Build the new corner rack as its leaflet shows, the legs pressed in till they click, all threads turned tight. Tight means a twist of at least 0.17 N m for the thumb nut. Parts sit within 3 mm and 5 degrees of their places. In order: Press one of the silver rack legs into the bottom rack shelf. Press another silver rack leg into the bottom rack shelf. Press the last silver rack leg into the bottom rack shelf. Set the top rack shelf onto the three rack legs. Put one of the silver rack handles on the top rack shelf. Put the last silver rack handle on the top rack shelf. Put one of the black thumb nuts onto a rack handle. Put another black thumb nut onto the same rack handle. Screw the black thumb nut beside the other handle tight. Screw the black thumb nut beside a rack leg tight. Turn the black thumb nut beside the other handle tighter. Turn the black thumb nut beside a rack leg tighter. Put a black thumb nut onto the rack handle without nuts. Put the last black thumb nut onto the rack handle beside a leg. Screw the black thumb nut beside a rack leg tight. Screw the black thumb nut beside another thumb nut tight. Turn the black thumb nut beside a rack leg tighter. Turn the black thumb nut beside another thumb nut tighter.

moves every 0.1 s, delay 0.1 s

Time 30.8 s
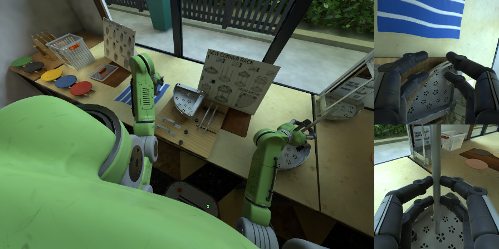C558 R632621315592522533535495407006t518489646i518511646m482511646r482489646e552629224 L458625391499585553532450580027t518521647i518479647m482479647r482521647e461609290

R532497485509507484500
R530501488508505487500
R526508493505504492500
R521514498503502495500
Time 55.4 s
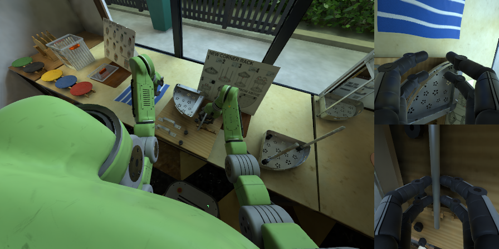C558 R528661360469594515584534458009t519487647i518512647m482512647r482487647e549618275 L458626390499585553532450580027t518521647i518479647m482479647r482521647e461610289

R505483496t500532481i500459471m500459471r500541471
R509473494
R512470493501501499500m500460472r500539473
R516472492502503495500
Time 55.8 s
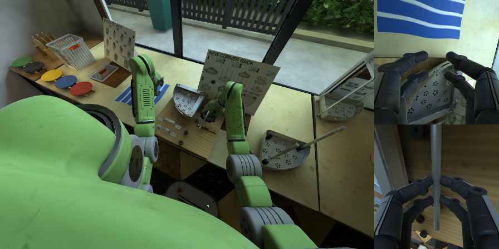C558 R531652359470594516584534458006t519489646i518511646m482510646r482488646e550615274 L458626390499585553532450580027t518521647i518479647m482479647r482521647e461610289

R519477490503506491500t500529482
R521482489504508487500
R522485488504509485500
R523486488505510484500
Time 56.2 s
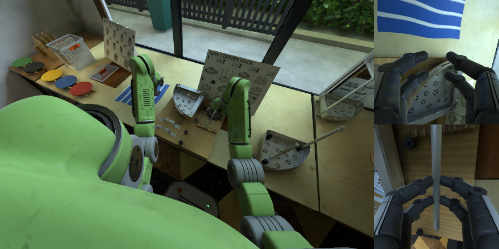C558 R541644355488596524584523450006t519489646i518511646m482510646r482488646e550615269 L458626390499585553532450580027t518521647i518479647m482479647r482521647e461610289

R524486488505510484500
R524486488505510484500
R524486488505510484500
R524487488505510484500
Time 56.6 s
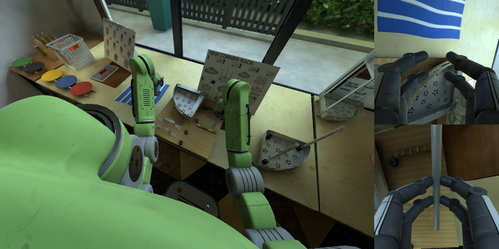C558 R552638350514594532579509439006t519489646i518511646m482510646r482488646e548616262 L458626390499585553532450580027t518521647i518479647m482479647r482521647e461610290

R524487488505510484500
R524487488506510484500
R524488488506510484500
R525489488506510484500
